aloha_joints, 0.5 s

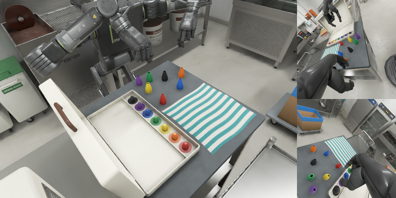R joints 108 39 -65 111 82 -91 46, 468 -93 1082, 0 -1 -100, 90 43 0, 21, tips 15 22 124, 15 72 125, 6 43 74, -10 40 66, -21 39 59. L joints 97 71 -63 127 106 -74 2, 372 207 1009, 0 -1 -100, -54 84 -1, 51, tips 15 -14 124, 24 -80 125, 7 -80 125, -10 -40 66, -22 -39 59. Torso joints 209. Base. Camera 1016 -396 1508, -61 34 -72, 56 83 -8
[1.698, 1.241, -1.103, 2.218, 1.851, -1.291, 0.027, 0.53, 0.015, -0.014, 0.124, 0.024, -0.080, 0.125, 0.007, -0.080, 0.125, -0.010, -0.040, 0.066, -0.022, -0.039, 0.059, 1.877, 0.688, -1.135, 1.932, 1.426, -1.591, 0.795, 0.22, 0.015, 0.022, 0.124, 0.015, 0.072, 0.125, 0.006, 0.043, 0.074, -0.010, 0.040, 0.066, -0.021, 0.039, 0.059, 0.209, 0.000, 0.000, 0.000]

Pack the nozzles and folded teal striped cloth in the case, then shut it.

[1.694, 1.262, -1.099, 2.224, 1.863, -1.287, 0.012, 0.54, 0.015, -0.013, 0.124, 0.024, -0.080, 0.125, 0.007, -0.080, 0.125, -0.010, -0.040, 0.066, -0.021, -0.039, 0.059, 1.885, 0.673, -1.137, 1.935, 1.424, -1.598, 0.812, 0.22, 0.014, 0.022, 0.124, 0.015, 0.073, 0.126, 0.006, 0.043, 0.074, -0.010, 0.040, 0.065, -0.021, 0.039, 0.060, 0.209, 0.031, -0.085, -0.201]
